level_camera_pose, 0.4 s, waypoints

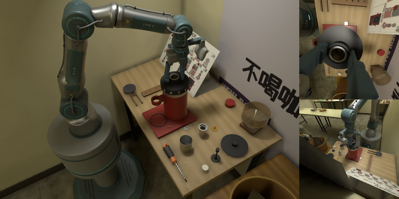R 73 708 802, -1 100 0, 98 1 22, 56. Base. Camera 980, -7 73 68, 100 10 0
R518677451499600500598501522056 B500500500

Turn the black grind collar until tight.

R516677444499600501573501432047 B500501500
